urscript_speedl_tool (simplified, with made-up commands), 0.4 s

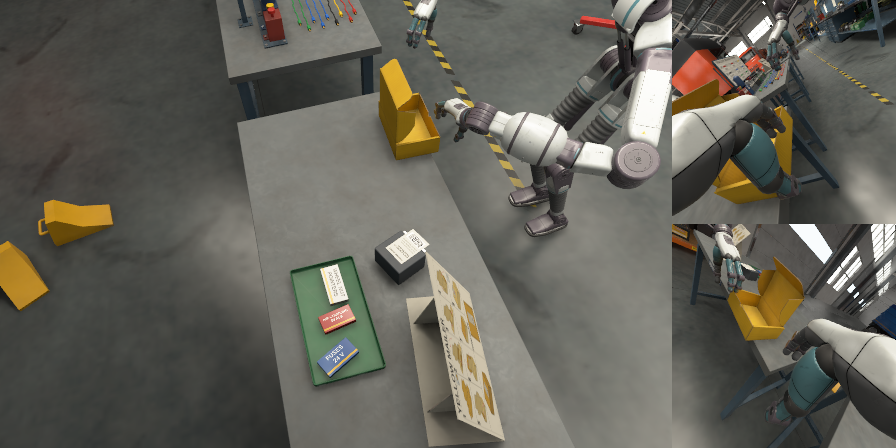R 258 1181 1765, -12 98 -14, -58 -19 -79, 100, tips 21 -2 153, 30 118 155, 6 118 154. L 320 1252 1320, -14 96 25, 40 29 -87, 90, tips 21 -3 153, 30 -113 155, 6 -113 154. Base. Camera 2149, -6 81 58, 100 8 0

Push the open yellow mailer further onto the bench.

right: speedl(in_tool([0.000, 0.000, 0.000, 0.00, 0.00, 0.00]), a=5)
right: rq_move(42)
right: set_thumb([0.000, 0.000, 0.000])
right: set_index([0.000, 0.000, 0.000])
right: set_middle([0.000, 0.000, 0.000])
left: speedl(in_tool([0.052, -0.137, 0.124, -0.39, -0.52, 0.79]), a=5)
left: rq_move(62)
left: set_thumb([0.000, 0.000, 0.000])
left: set_index([0.000, 0.000, 0.000])
left: set_middle([0.000, 0.000, 0.000])
set_base([0.000, 0.000, 0.000])
